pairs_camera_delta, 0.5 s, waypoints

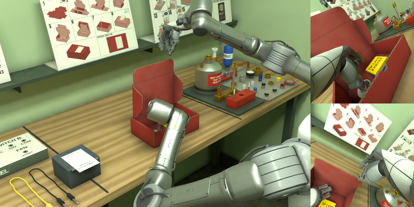R 52 -208 1503, -16 85 50, -59 -49 65, 11, tips 17 41 134, 25 80 135, 6 56 135, -11 56 132. L 18 74 1536, -2 64 77, 8 77 -64, 65, tips 12 -11 133, 25 -92 136, 6 -92 135, -12 -93 132. Base. Camera 1573, -2 -90 -43

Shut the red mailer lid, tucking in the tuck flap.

R: position x=-25 y=-1 z=-2 rotation rx=+4.6 ry=+2.3 rz=-2.7 grip=-6 thumb thumb_x=+0 thumb_y=+5 thumb_z=-1 index index_x=+0 index_y=-2 index_z=+0 middle middle_x=+0 middle_y=-1 middle_z=+0 ring ring_x=+0 ring_y=+6 ring_z=+0 | L: position x=-1 y=+6 z=+2 rotation rx=+0.2 ry=+0.0 rz=-0.1 grip=+7 thumb thumb_x=-1 thumb_y=+7 thumb_z=-1 index index_x=+0 index_y=+0 index_z=+0 middle middle_x=+0 middle_y=+0 middle_z=+0 | base forward=+0 left=+0 turn_left=+0.0
